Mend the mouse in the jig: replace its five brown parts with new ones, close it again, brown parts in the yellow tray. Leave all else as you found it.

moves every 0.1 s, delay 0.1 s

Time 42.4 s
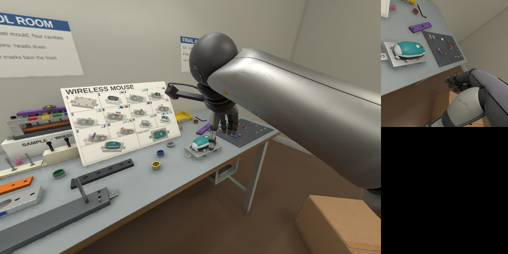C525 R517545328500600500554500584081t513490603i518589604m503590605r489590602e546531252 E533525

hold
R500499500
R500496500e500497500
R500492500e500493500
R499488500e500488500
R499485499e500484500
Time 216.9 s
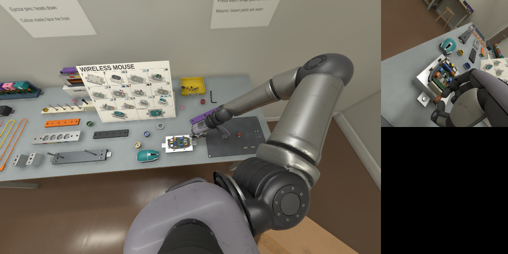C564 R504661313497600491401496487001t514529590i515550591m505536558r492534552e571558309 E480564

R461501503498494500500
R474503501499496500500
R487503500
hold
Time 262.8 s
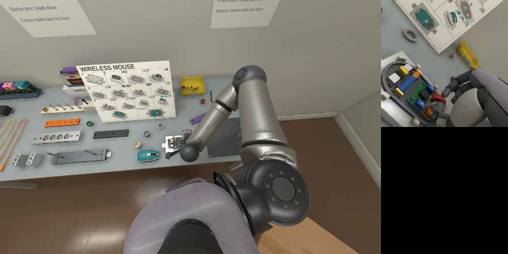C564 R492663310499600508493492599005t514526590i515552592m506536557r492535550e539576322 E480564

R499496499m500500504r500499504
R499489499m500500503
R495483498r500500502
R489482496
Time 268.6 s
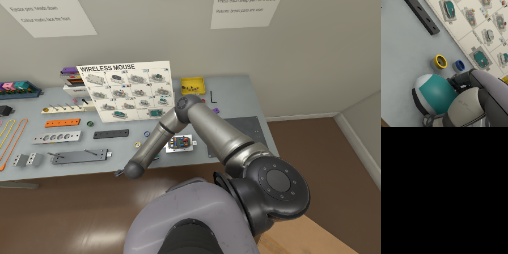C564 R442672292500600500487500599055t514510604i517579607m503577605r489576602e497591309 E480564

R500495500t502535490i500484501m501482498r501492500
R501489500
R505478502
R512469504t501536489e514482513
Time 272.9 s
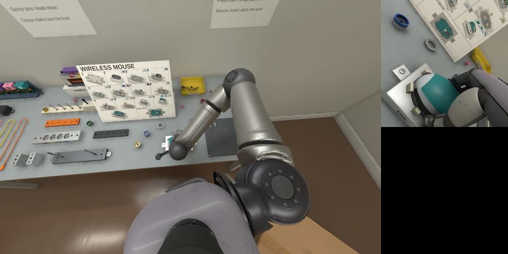C564 R481665308501600500486500599054t512510605i517578607m502576605r489576602e533579323 E480564

R500497499e503496501
R500496499
hold
hold
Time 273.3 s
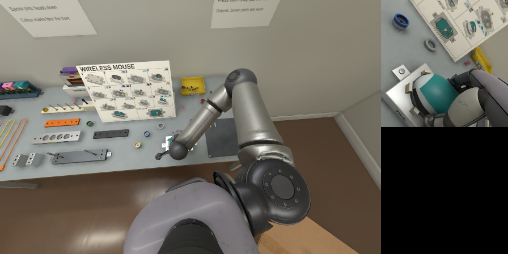C564 R481665307501600499486502599054t512511605i517578607m502576605r489575602e534578322 E480564

hold
Rt501519497i500492501m501492500r500497500
Rt500499500i500499500m500499500r500499500
Rt500498500i500501500m500501500r500502500
Rt500498500i500503500m500503500r500503500
Rt500497500m500504500r500505500
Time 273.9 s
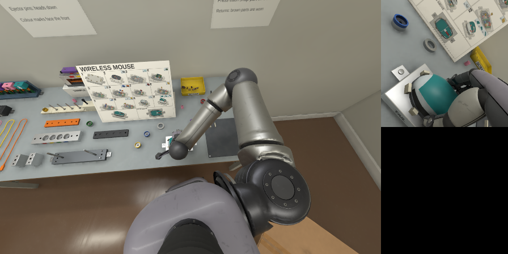C564 R481664307501600499486502599058t513508605i517580607m502578605r489576602e534578322 E480564

Rt500490499i500503499m500508500r500508500
Rt500485499i500506498m500508500r500508500
Rt500488499i500509497m501503500r500504500
Rt500494500i501510497m501499500
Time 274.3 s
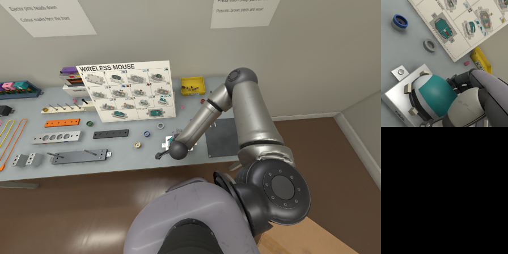C564 R481664307501600498486502599074t512497604i517582606m502586605r489585603e534578322 E480564

Rr500499500
Ri500504499
Rt500501500i500499500
R499496500i500499501
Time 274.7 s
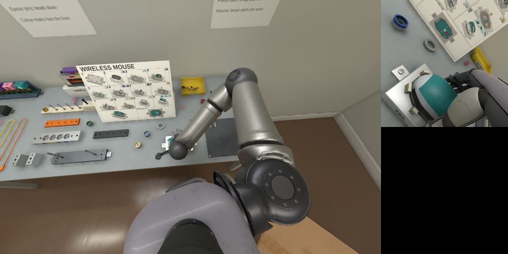C564 R481664307501600498486502599080t512494604i518590604m503584605r489584603e534578322 E480564

R499488500
R497477501i500498501
R493467503500498500500i500496501
R482461508501496501500i500496501
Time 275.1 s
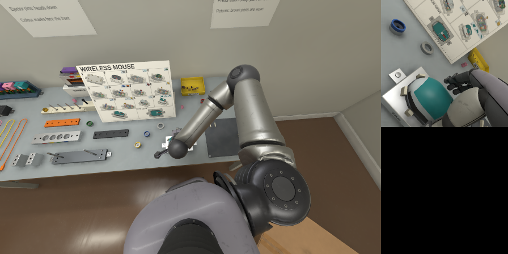C564 R481659308501600499486502599078t512495604i518588605m503584605r489584603e535575322 E480564

R469461515501494501500
R464467517501493501500e489479498
R468476515501494500500i500499500e491487499
R479486510501496500500
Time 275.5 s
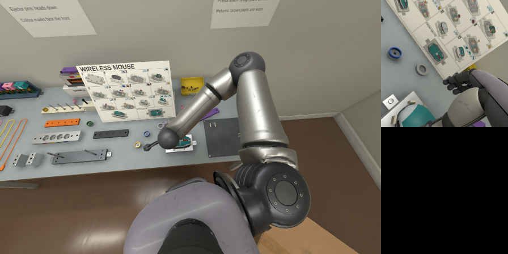C564 R471647313500600500479500598076t512495604i518584606m503584605r489584603e534566322 E480564

R489493505
hold
hold
hold
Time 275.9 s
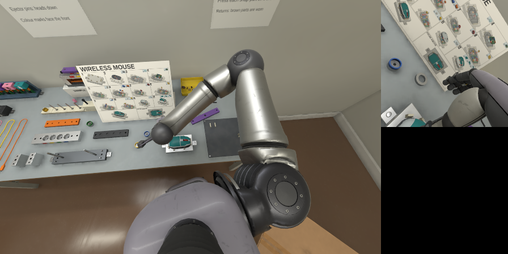C564 R467645315500600500477500597076t512495604i518583606m503584605r489584603e532564321 E480564

hold
hold
hold
hold
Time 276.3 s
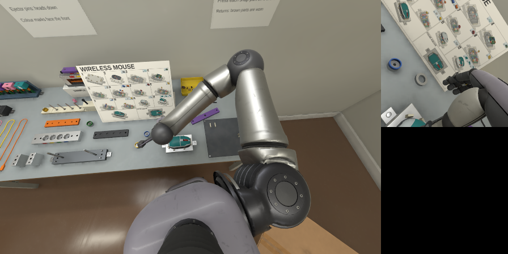C564 R467645315500600500477500597076t512495604i518583606m503584605r489584603e532564322 E480564

hold
hold
hold
hold
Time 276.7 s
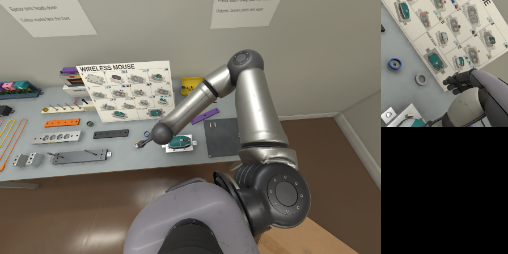C564 R467645315500600500477500597076t512495604i518583606m503584605r489584603e532564322 E480564

done
